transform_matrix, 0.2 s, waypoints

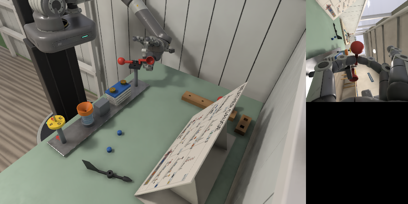R 457 221 163, 45 -88 13, -22 3 98, 2, tips 0 -15 158, 30 95 176, 0 10 160, -30 94 177. Base. Camera 1083 -321 665, -53 51 -68, 67 74 4
matrix: 0.864 -0.217 0.454 0.457 0.471 0.030 -0.882 0.221 0.178 0.976 0.128 0.163; gripper: 0.002; thumb: 0.000 -0.015 0.158; index: 0.030 0.095 0.176; middle: 0.000 0.010 0.160; ring: -0.030 0.094 0.177
base: 0.000 0.000 0.000

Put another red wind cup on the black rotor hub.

matrix: 0.848 -0.214 0.485 0.456 0.500 0.020 -0.866 0.222 0.175 0.977 0.124 0.162; gripper: 0.000; thumb: 0.000 -0.010 0.156; index: 0.030 0.094 0.176; middle: 0.000 0.004 0.157
